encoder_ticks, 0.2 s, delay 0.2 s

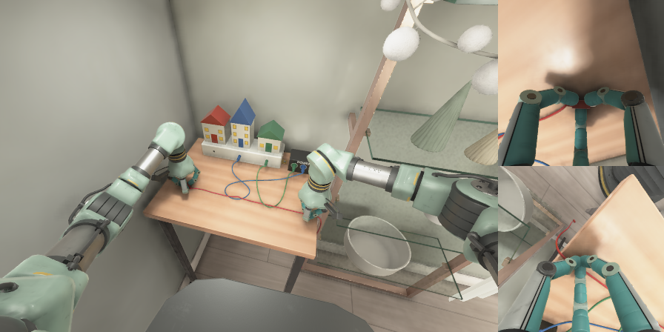R joints 77 21 -96 82 -129 94 117, 535 -90 15, 0 -1 -100, -14 99 -1, 0, tips 0 -8 146, 5 2 147, -6 2 147. L joints 48 31 -29 67 89 -128 -36, 576 359 3, 0 0 -100, 5 100 0, 13, tips 0 15 132, 13 -5 131, -13 -8 132. Torso joints 372. Base. Head 12 43. Camera 107 19 612, 71 15 -69, 21 -98 0
2929,2283,954,2985,580,3116,3383,0,0,-8,146,5,2,147,-6,2,147,2596,2401,1714,2813,3060,587,1643,13,0,15,132,13,-5,131,-13,-8,132,372,0,0,2048,2186,2538

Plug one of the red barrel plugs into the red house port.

2927,2282,953,2982,579,3114,3383,11,0,7,138,-15,-9,133,14,-9,133,2596,2400,1713,2812,3060,587,1643,0,0,12,130,8,-5,129,-8,-5,129,372,0,0,2048,2185,2538
